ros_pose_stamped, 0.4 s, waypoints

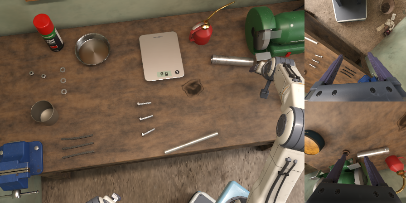R 484 -672 136, 12 -32 -94, 97 24 5, 57. L 622 43 235, 0 0 -100, 0 100 0, 80. Camera 542 -64 1210, 18 -24 -95, -80 -60 0
right_pose: {position: {x: 0.4837, y: -0.6716, z: 0.1361}, orientation: {x: 0.611, y: 0.771, z: -0.090, w: 0.152}}
right_gripper: {position: 0.0574}
left_pose: {position: {x: 0.6225, y: 0.0428, z: 0.2352}, orientation: {x: 0.000, y: -1.000, z: 0.000, w: 0.000}}
left_gripper: {position: 0.0800}

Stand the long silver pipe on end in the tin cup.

right_pose: {position: {x: 0.5231, y: -0.6539, z: 0.1398}, orientation: {x: 0.778, y: 0.603, z: -0.109, w: 0.140}}
